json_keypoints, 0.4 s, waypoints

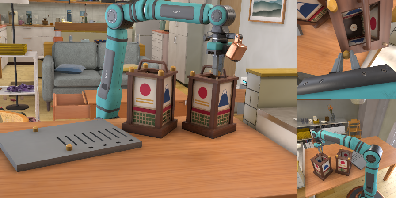R 641 254 278, 0 0 -100, -30 96 -1, 21. Camera 1846 -696 519, -86 45 -24, 46 89 3
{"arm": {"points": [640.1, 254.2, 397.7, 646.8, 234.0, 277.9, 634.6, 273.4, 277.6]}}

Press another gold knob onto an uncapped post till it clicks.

{"arm": {"points": [642.1, 250.4, 393.1, 645.8, 241.3, 273.1, 639.9, 260.4, 273.1]}}
